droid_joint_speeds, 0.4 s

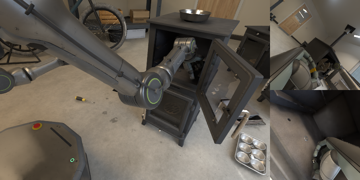R joints 34 22 69 8 -58 -15, 813 -439 511, 14 -38 -91, 97 22 6, 8, tips 15 37 129, 27 73 130, 8 53 82, -12 49 74, -25 48 66. L joints 6 -6 91 87 -51 -5, 581 -13 599, 0 -100 0, -98 0 -18, 4, tips 21 -38 129, 22 -67 131, 8 -53 74, -12 -52 66, -26 -50 60. Torso joints 461. Camera 56 -580 921, 66 46 -59, 59 -81 3

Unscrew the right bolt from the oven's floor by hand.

[0.00, 0.00, 0.00, 0.00, 0.00, 0.00, 1.00, 0.009, 0.025, -0.007, -0.001, -0.027, -0.007, 0.000, 0.000, 0.000, 0.000, 0.000, 0.000, 0.000, 0.000, 0.000, 0.00, 0.00, 0.00, 0.00, 0.00, 0.00, 1.00, 0.000, 0.000, 0.000, 0.000, 0.000, 0.000, 0.000, 0.000, 0.000, 0.000, 0.000, 0.000, 0.000, 0.000, 0.000, 0.000]
